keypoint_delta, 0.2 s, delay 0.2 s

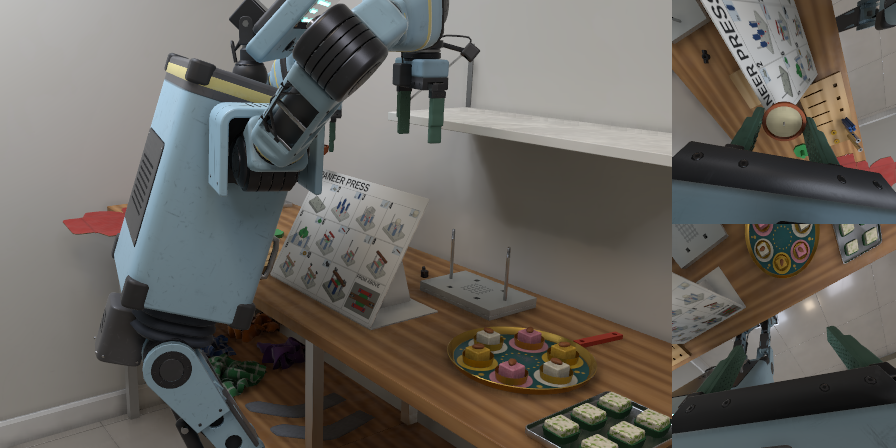R 143 161 1243, 0 100 0, 33 0 -94, 110. L -39 275 1795, 0 100 1, -100 0 6, 53. Base. Camera 603, 0 25 97, 100 -2 0

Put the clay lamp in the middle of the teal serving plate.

R500500500 L500500500505500500496500500 B498487496
